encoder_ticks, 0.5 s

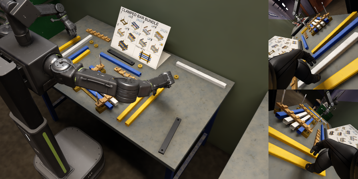R joints 92 78 -119 77 139 -62 -98, 433 -454 99, 0 0 -100, 25 97 0, 33, tips 13 17 105, 20 62 105, 5 63 105, -8 34 55, -18 33 50. L joints 77 52 -97 58 131 -71 -98, 543 340 93, 1 0 -100, 0 100 0, 32, tips 12 -17 104, 20 -62 105, 5 -62 105, -8 -34 55, -18 -33 49. Torso joints 756. Base. Camera -359 -964 1190, 51 41 -75, 61 -80 -2
3089,2940,696,2921,3627,1338,929,33,13,17,105,20,62,105,5,63,105,-8,34,55,-18,33,50,2920,2643,950,2706,3542,1235,936,32,12,-17,104,20,-62,105,5,-62,105,-8,-34,55,-18,-33,49,756,0,0,2048

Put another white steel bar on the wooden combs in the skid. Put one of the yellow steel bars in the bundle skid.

3021,2939,690,2939,3626,1320,780,33,13,17,105,20,62,105,5,63,105,-8,34,55,-18,33,50,2876,2674,944,2841,3515,1337,992,32,12,-18,104,20,-62,106,5,-61,105,-8,-34,55,-18,-33,49,756,0,0,2048
